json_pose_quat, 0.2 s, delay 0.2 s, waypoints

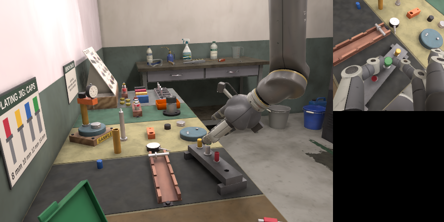R 499 -130 111, 56 -46 -69, -58 -81 7, 13, tips 0 -20 175, 30 103 173, 0 16 177, -30 94 176. Camera 687 592 425, -7 -95 -30, -100 9 -4
{"arm": {"position": [0.499, -0.130, 0.111], "rotation": [0.151, 0.879, -0.270, 0.363], "gripper": 0.013, "thumb": [0.000, -0.020, 0.175], "index": [0.030, 0.103, 0.173], "middle": [0.000, 0.016, 0.177], "ring": [-0.030, 0.094, 0.176]}}

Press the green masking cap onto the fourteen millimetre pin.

{"arm": {"position": [0.500, -0.131, 0.106], "gripper": 0.000, "thumb": [0.000, 0.004, 0.164], "index": [0.030, 0.108, 0.170], "middle": [0.000, -0.020, 0.157]}}
